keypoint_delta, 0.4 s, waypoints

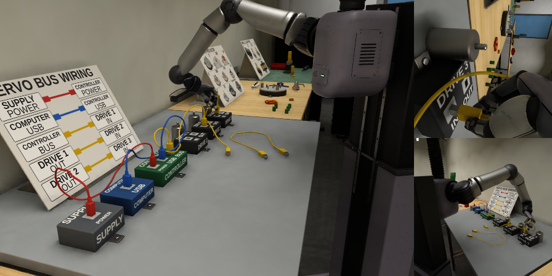R 35 312 1338, 62 76 -20, 40 -9 91, 2, tips 12 29 104, 13 49 105, 6 38 53, -8 36 47. Base. Camera 1209, 0 31 95, 100 0 0

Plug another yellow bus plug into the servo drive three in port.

R500506500500499501498500493t503520492i505478489m500500500r500500500 B500500500
